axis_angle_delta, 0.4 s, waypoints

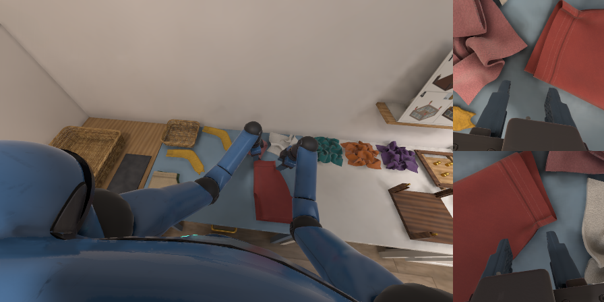R 578 -141 868, 10 24 -97, 99 -5 9, 46. L 596 1 872, 12 -14 -98, -90 -44 -4, 46. Base. Camera 99 19 1617, 54 15 -83, 27 -96 0

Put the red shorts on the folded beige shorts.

right position: 3.8 3.9 -2.6; rotation: 0.03 0.38 0.92 13.9
left position: 0.6 -2.2 -3.1; rotation: -0.32 0.08 -0.95 17.4
base: 0.0 0.0 0.0
